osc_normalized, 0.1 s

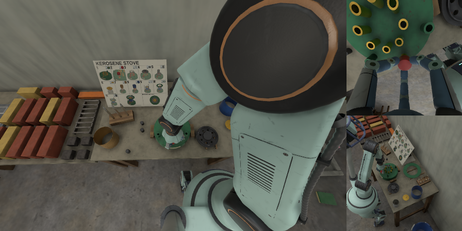R 223 213 109, -1 0 -100, -85 -53 1, 26, tips 0 -20 146, 19 11 146, -19 11 145. Base. Head 0 62. Camera 35 210 747, 46 0 -89, 0 -100 0

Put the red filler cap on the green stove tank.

[-0.003, 0.003, -0.022, 0.000, -0.007, 0.001, 0.84, 0.000, 0.000, 0.000, 0.000, 0.000, 0.000, 0.000, 0.000, 0.000, 0.000, 0.000, 0.000, 0.000, 0.000]
